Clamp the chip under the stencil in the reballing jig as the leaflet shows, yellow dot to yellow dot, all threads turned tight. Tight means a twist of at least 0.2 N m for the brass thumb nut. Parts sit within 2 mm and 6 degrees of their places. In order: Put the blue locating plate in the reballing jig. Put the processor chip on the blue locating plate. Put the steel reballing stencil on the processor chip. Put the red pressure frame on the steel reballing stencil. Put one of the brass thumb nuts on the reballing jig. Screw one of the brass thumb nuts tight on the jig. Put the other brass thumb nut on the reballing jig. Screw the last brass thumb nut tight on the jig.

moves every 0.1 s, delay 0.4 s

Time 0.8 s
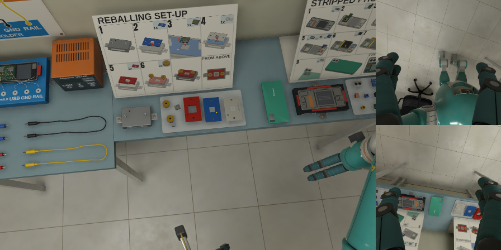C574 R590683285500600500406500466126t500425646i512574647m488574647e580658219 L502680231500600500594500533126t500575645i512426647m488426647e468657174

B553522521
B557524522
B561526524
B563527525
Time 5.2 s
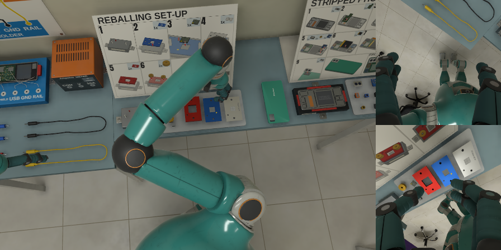C574 R517714343499600500594501467045t500466646i512528647m488528647e467667288 L396680276500600500582499558126t500575645i512426647m488426647e378657212

R501514500500494500500
R500507500
hold
hold
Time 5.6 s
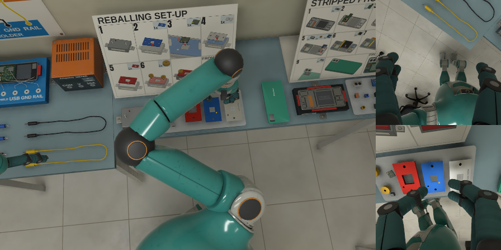C574 R524724342500600500600500506036t500473645i512525646m488525646e468670292 L396680276500600500582499558126t500575645i512426647m488426647e378657212

R498503498
R495507497
R494512496
R494517496
R496520497
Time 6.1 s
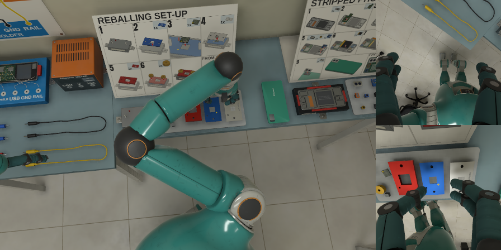C574 R524727342500600500600500509040t500471646i512528647m488528647e468671293 L396680276500600500582500558126t500575645i512426647m488426647e378657212

R498521499
R499519500
R500515500
R500510500
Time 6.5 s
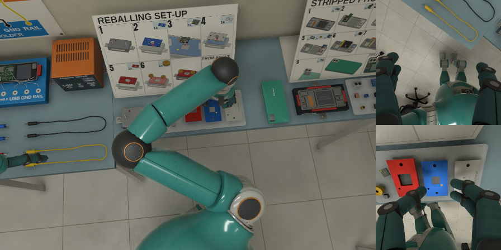C574 R522732340500600500600500509040t500471646i512528647m488528647e465674291 L396680276500600500582500558126t500575645i512426647m488426647e378657212

R500507500
hold
hold
Rm500499500
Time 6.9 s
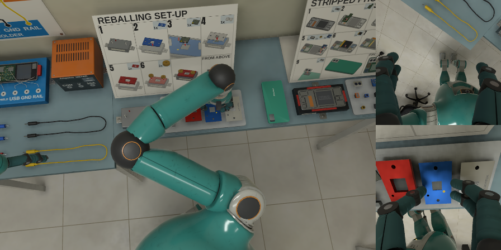C574 R521740340500600500600500509040t500471646i512528647m488528647e464679292 L396680276500600500582500558126t500575645i512426647m488426647e378657212

hold
Rt500505500i500496500m500496500
Ri500495500m500495500
Rt500502500i500495500m500495500
Rt500500499i500499500m500495500
Rt500505498i500497499m500497499
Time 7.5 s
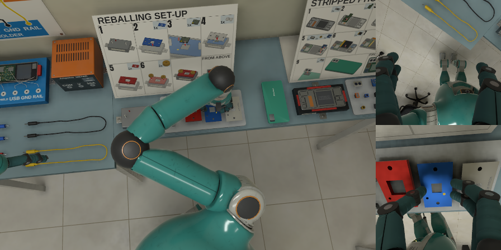C574 R521741340500600500600500509040t500471646i512528647m488528647e463680292 L396680276500600500582500558126t500575645i512426647m488426647e378657212

Rt500508498i500496499m500496499
hold
hold
R500493500
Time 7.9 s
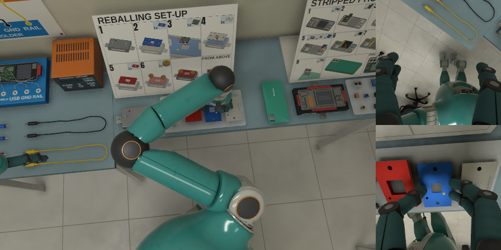C574 R521741340500600500600500509037t500472646i512525647m488525647e464679292 L396680276500600500582500558126t500575645i512426647m488426647e378657212

R500484500
R500473499500505500500
R498465499500512500500
R485462499500521500500
R469465498499530500500e493500480
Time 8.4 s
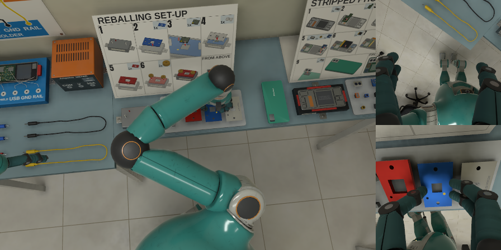C574 R521739340500600500600500509037t500472646i512526647m488526647e464679292 L396680277500600500582500558126t500575645i512426647m488426647e378657212

R454478496499538500500
R444490495500543501500
R440498495500545501500
R442500495499545501500
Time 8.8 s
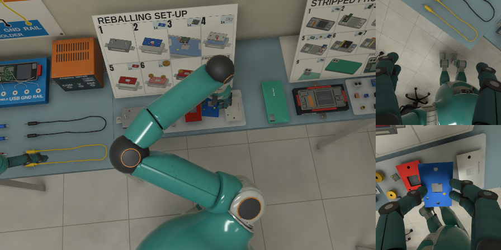C574 R517725340500600500599500486037t500473646i512526647m488526647e464675288 L396680276500600500582500558126t500575645i512426647m488426647e378657212

R443501495499543501500e493513475
R446501496500539501500e496506477
R451500496500533501500e498502482
R458502497500526501500e502488483
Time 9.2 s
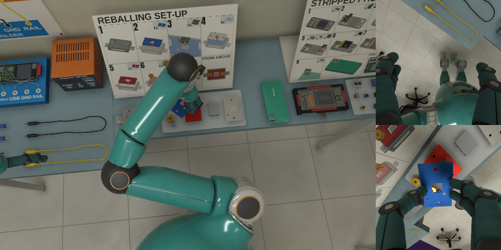C574 R493720338501600500572500430037t500473646i512526647m488526647e458684277 L396680276500600500582500558126t500575645i512426647m488426647e378657212

R464504498500520502500e505478482
R471505498500514501500e505481486
R482508499500507501500e503490492
R491509499e502494494
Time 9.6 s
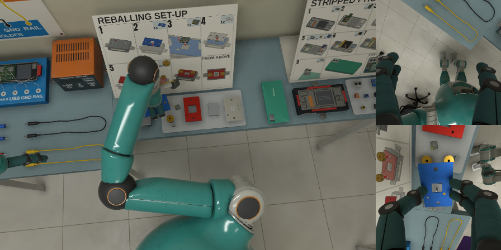C574 R471721336501600500526500404037t500473646i512526647m488526647e455689268 L396680276500600500582500558126t500575645i512426647m488426647e378657212

R497507500e501497496
R500502500e501497499
hold
hold
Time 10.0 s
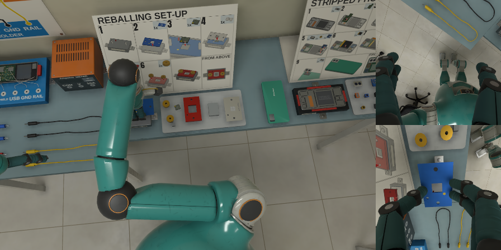C574 R461724335500600500510500400037t500473646i512526647m488526647e457682263 L396680276500600500582500558126t500575645i512426647m488426647e378657212

R495504498e501497496
R490508496e503492492
R489512495e503492492
R491514496500501500500e502495494
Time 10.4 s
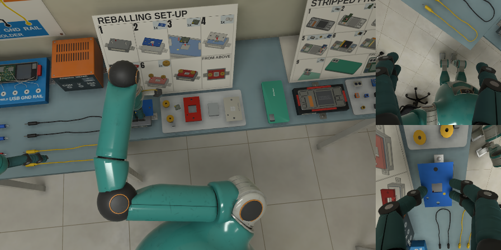C574 R460725335500600500510500400037t500473646i512526647m488526647e458680262 L396680276500600500582500558126t500575645i512426647m488426647e378657212

R494513497e501498496
R497509499e501498498
R499505500
hold
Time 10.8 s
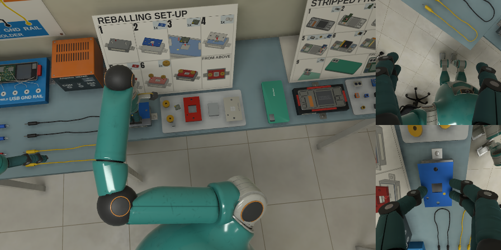C574 R457729334500600500510500400037t500473646i512526647m488526647e458678260 L396680276500600500582500558126t500575645i512426647m488426647e378657212

hold
hold
R500502500
R500504500
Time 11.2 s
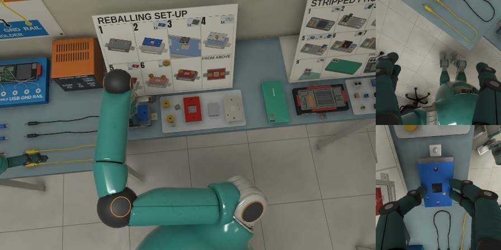C574 R455732333500600500509500400037t500473646i512526647m488526647e459677258 L396680276500600500582499558126t500575645i512426647m488426647e378657212

R500506500
R500506500
Re501497501
R500501500
hold
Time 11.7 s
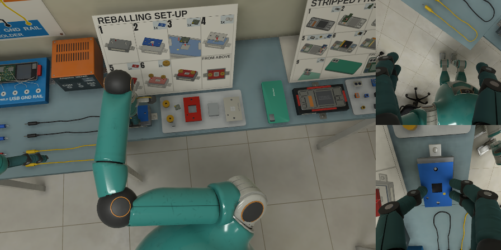C574 R455733333500600500509500400037t500473646i512526647m488526647e459678258 L396680276500600500582500558126t500575645i512426647m488426647e378657212

hold
R500506500
R500511500e500500500
R500510500
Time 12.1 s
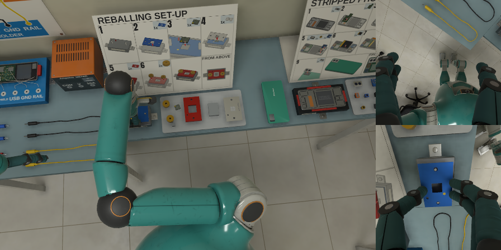C574 R455735333500600500509500400037t500473646i512526647m488526647e459677258 L396680276500600500582500558126t500575645i512426647m488426647e378657212

R500506500
R500504500
hold
R500501500
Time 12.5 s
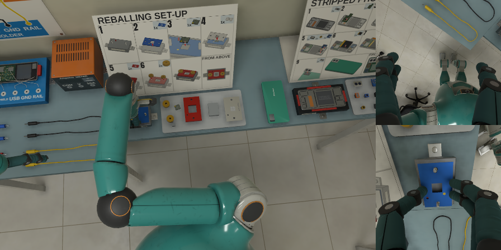C574 R455738333500600500509500400037t500473646i512526647m488526647e459678258 L396680276500600500582500558126t500575645i512426647m488426647e378657212

hold
hold
hold
hold
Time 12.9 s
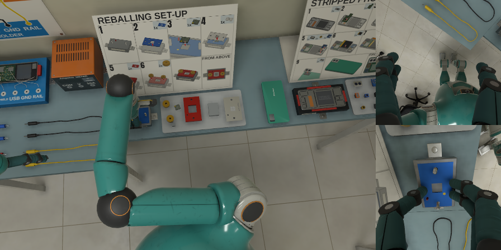C574 R455739333500600500509500400037t500473646i512526647m488526647e459678258 L396680276500600500582500558126t500575645i512426647m488426647e378657212

Rt500503499i500498499m500499499
Rt500499499i500502499m500502499
Rt500497500i500503500m500503500
R500499500i500503500m500503500
hold
Ri500501500m500501500
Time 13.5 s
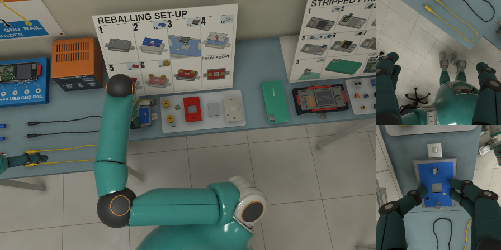C574 R455739333500600500509500400037t500473646i512526647m488526647e458678258 L396680276500600500582499558126t500575645i512426647m488426647e378657212

hold
R500496501
R500490500
R500486500e500500500
R500486500
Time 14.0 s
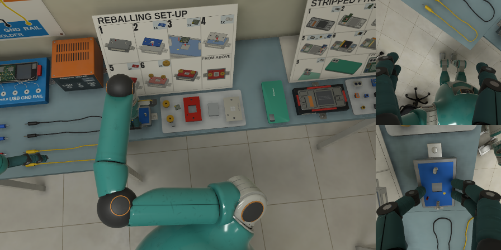C574 R455739333500600500509500400043t500470646i512529647m488529647e459678258 L396680276500600500582500558126t500575645i512426647m488426647e378657212

R500490500
hold
hold
hold
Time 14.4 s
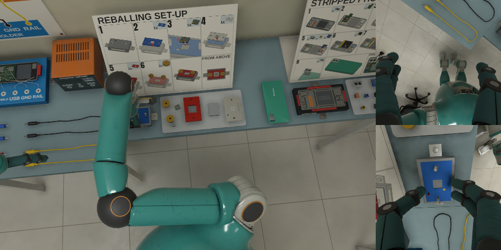C574 R455735333500600500509500400043t500470646i512529647m488529647e459678258 L396680276500600500582500558126t500575645i512426647m488426647e378657212

R503495501t500509500i500491500m500491500
R509489502500502500500t500512500i500488500m500488500e499502503
R518489505500510500500t500512500i500488500m500488500e498505506
R524494507500521500500t500503499i500498499m500498499
R524497507500533500500t500506498i500495498m500495498
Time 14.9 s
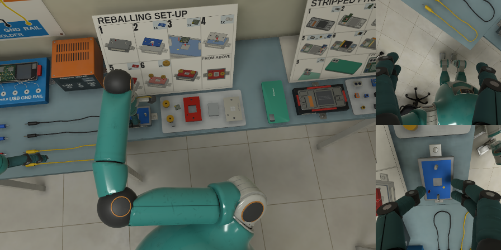C574 R455733333500600500509500400043t500470646i512529647m488529647e459677258 L396680276500600500582500558126t500575645i512426647m488426647e378657212

R521499506499542500500t500501500i500499500m500499500
R518500506499547500500t500504500i500496500m500496500
R517500506500547500500t500504499i500497500m500497500e499503509
R516500505500547500500t500501500i500498500m500498500e499503507
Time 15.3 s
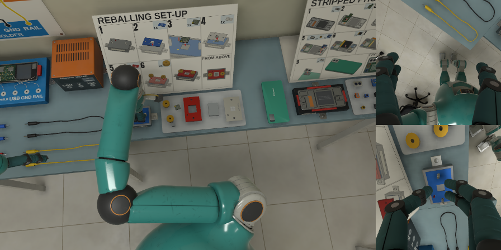C574 R462729335500600500493500400020t500482645i512518647m488518647e459678261 L396680276500600500582499558126t500575645i512426647m488426647e378657212

R515500504500547500500t500501500e499504508
R515500504499548500500t500503499i500498499m500498499e499504508
R514500504499547500500t500499500i500500501m500500501e499504509
R515501504500546500500t500502500i500498500m500498500e499505509
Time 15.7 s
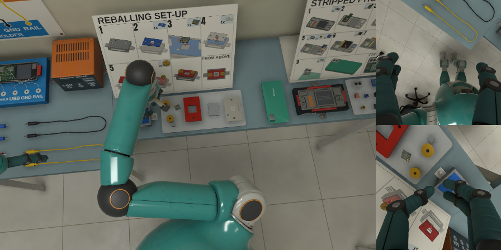C574 R470729338500600500434500425013t500485645i512515646m488515646e458680264 L396680277500600500582499558126t500575645i512426647m488426647e378657212

R515500505500547500500t500502499i500497499m500498499e499505509
R515501505500547500500t500498501i500501500m500500501e500504511
R516502505500547500500i500501501m500501501e501500510
R517503505500546500500i500502501e501501510
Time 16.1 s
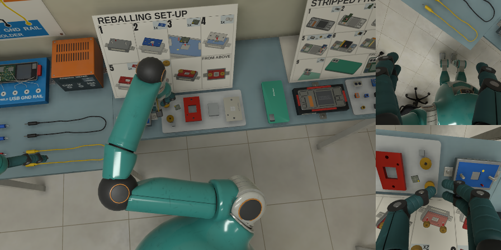C574 R477729339500600500401500486010t500487644i512514646m488514646e457681268 L396680276500600500582499558126t500575645i512426647m488426647e378657212

R516504505500544500500e500505511
R514507504499537500500e499507510
R512509503500530501500e499507508
R507511502500519500500
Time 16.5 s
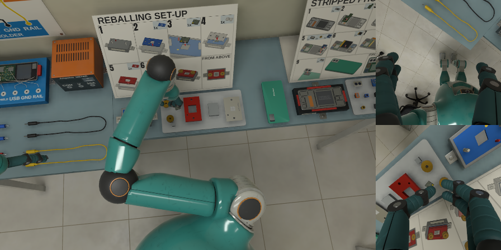C574 R484729342500600500415500553011t500486645i512513646m488514647e457683272 L396680276500600500582499558126t500575645i512426647m488426647e378657212

R503510501500509500500
R500506500500503500500
hold
hold
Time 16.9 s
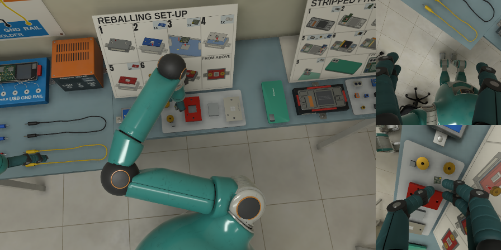C574 R490732343500600500456500590012t500485645i512514647m488514647e457685277 L396680277500600500582499558126t500575645i512426647m488426647e378657212

hold
R500508501500502500500
R500516501500503500500
R500520501500503500500
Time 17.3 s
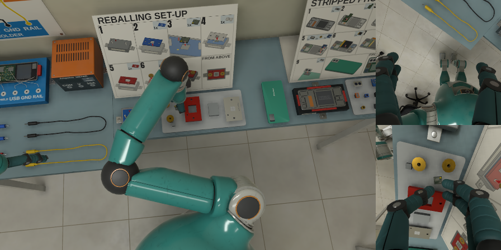C574 R490734343500600500464500593012t500485645i512514647m488514647e457687277 L396680276500600500582499558126t500575645i512426647m488426647e378657212

R500519500
R500513500
R500507500
hold
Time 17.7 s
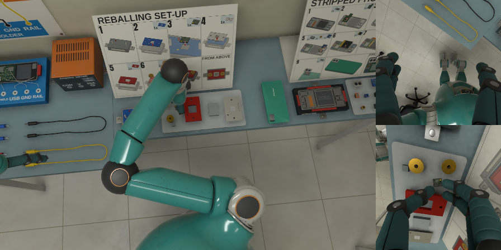C574 R490739344500600500467500594012t500485645i512514647m488514647e456689277 L396680276500600500582499558126t500575645i512426647m488426647e378657212

hold
Rt500503500i500496500m500496500
Rt500504500i500495500m500495500
Rt500505500i500495500m500494500
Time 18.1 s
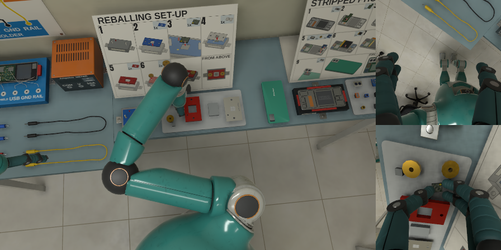C574 R490744344500600500467500595012t500485645i512514647m488514647e456692278 L396680276500600500582499558126t500575645i512426647m488426647e378657212

Rt500504500i500495500m500494499
Rt500504500i500495500m500493499
R500502499t500504500i500495500m500493499
Rt500501499i500498499m500499499
Rt500504498i500496498m500497498
